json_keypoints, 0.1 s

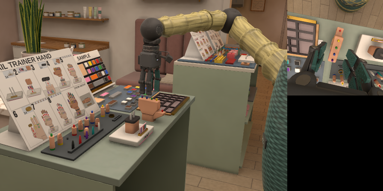R 605 -262 133, 0 1 -100, 29 96 1, 54. Camera 368 898 481, 21 -93 -30, -97 -23 2
{"arm": {"points": [604.1, -263.8, 253.3, 593.8, -297.7, 132.9, 615.2, -227.1, 133.8]}}

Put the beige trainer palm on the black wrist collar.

{"arm": {"points": [605.0, -262.1, 248.2, 594.6, -296.8, 128.0, 615.8, -226.2, 128.4]}}
